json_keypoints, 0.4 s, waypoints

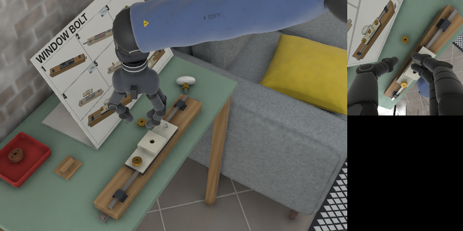R 693 -771 93, -1 1 -100, -99 -14 0, 32, tips 0 -28 176, 15 26 178, -15 27 178. Base. Camera 466 -67 992, 12 -62 -77, -98 -19 0
{"arm": {"points": [694.2, -772.5, 212.9, 719.2, -767.7, 92.8, 667.8, -775.2, 93.1], "thumb": [0.0, -28.0, 176.3], "index": [15.2, 26.0, 177.6], "middle": [-15.2, 26.8, 177.8]}, "base": [0.0, 0.0, 0.000]}

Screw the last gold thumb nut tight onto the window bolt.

{"arm": {"points": [699.9, -807.1, 204.6, 714.0, -784.5, 84.8, 686.3, -827.8, 84.4], "thumb": [0.0, -27.5, 176.4], "index": [15.2, 25.2, 177.2], "middle": [-15.2, 27.1, 177.9]}, "base": [0.1, 0.0, 0.000]}
